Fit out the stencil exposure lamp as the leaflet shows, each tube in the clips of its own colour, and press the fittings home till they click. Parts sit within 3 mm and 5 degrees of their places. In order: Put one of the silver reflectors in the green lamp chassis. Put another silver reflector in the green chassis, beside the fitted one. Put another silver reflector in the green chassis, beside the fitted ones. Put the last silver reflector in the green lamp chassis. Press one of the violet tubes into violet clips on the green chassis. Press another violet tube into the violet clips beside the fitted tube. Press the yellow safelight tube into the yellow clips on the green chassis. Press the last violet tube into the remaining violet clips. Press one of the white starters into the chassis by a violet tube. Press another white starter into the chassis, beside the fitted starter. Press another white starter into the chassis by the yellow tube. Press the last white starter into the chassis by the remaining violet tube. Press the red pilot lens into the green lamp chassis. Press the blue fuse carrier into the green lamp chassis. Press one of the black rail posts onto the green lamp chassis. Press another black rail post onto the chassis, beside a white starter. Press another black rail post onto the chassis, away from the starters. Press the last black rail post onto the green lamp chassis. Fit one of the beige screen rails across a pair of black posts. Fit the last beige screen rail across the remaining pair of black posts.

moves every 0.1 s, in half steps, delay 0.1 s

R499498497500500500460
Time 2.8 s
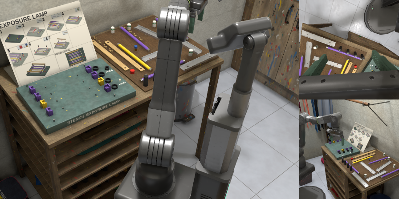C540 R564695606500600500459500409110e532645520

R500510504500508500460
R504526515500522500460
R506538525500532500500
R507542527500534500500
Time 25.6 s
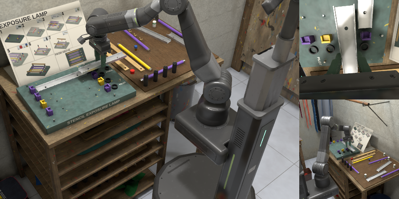C540 R458753609500600500439500580037e534653578

R419502434
R421504433
R421508433500502500500
R422518435
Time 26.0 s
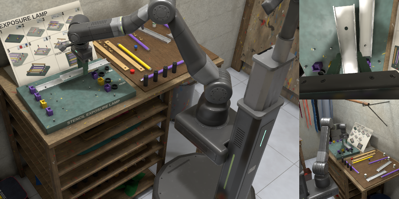C540 R437754592500600501440500580037e521661572

R427528439
R448538456
R470542474
R490526490
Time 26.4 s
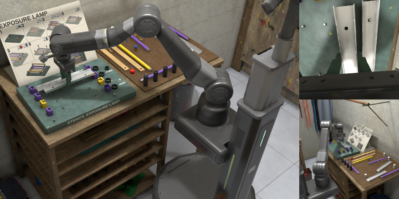C540 R426761583501600501440500580037e511672567

R501506497
R503498501
hold
R503500501
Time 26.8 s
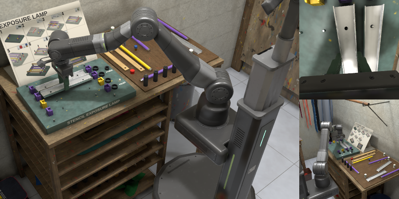C540 R425764582500600500440500580037e511672567

R504502502
R503506505
R502510503
R503512501
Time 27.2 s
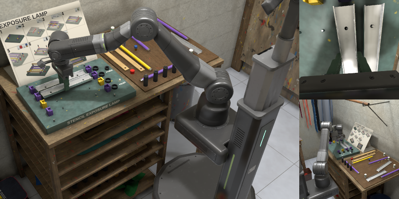C540 R425765582500600500440500580037e510673568

R503510501
R503510501
hold
hold
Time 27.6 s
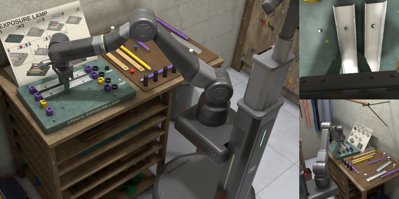C540 R425767583500600500440500580037e510673568

R502502499500502500510
R502502499500502500508
hold
hold
hold
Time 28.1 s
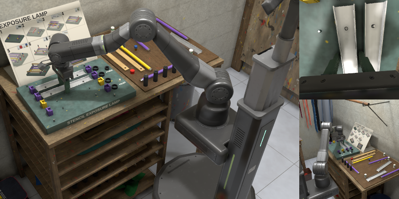C540 R425768582500600500441500581045e509674568

R503498501
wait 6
R506498501
hold
R504498502
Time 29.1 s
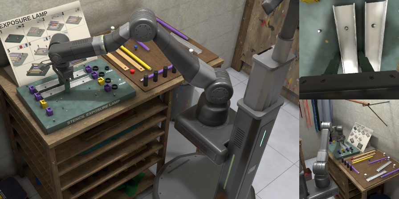C540 R425768583500600500441500581045e510673568

hold
hold
R506472501500498500500
R514446507500496500500
R542444530498488501500
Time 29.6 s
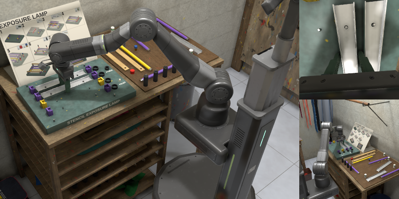C540 R426764583500600500440500580045e512671568

R568458550500478500506
R582472563500474500500
R584486564500472500500
R587496564500472500500
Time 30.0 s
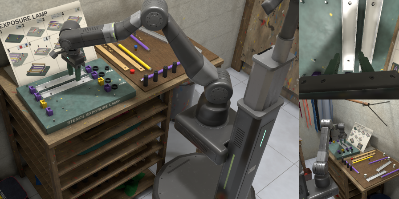C540 R440756594500600500428500569045e524659574

R587500564500472500500
R587502564502472499500
R587504564502472499500
R587504564500474500500
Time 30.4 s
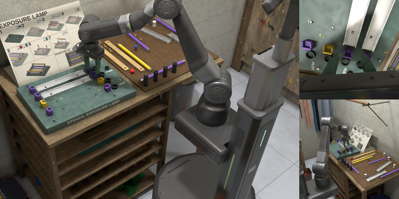C540 R459757608499600500415500552051e536652580

R587504567500474500500
R587506567502472499500
R587506564502472499500
R587506564500472500500
